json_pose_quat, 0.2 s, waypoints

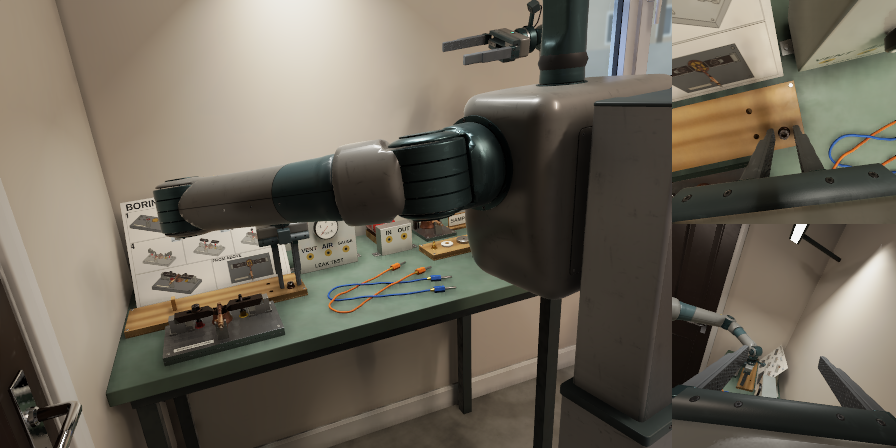R 550 -246 562, 34 94 -7, 91 -30 28, 128. L 627 272 35, 0 0 -100, -25 -97 0, 34. Base. Camera -408 618 546, 85 -41 -32, -46 -88 -10
{"right": {"position": [0.550, -0.246, 0.562], "rotation": [0.310, -0.533, -0.502, -0.607], "gripper": 0.128}, "left": {"position": [0.627, 0.272, 0.035], "rotation": [0.002, 0.992, -0.124, -0.001], "gripper": 0.034}, "base": [0.000, 0.000, 0.000]}

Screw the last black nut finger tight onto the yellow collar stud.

{"right": {"position": [0.549, -0.245, 0.562]}, "left": {"position": [0.628, 0.272, 0.037], "gripper": 0.000}}
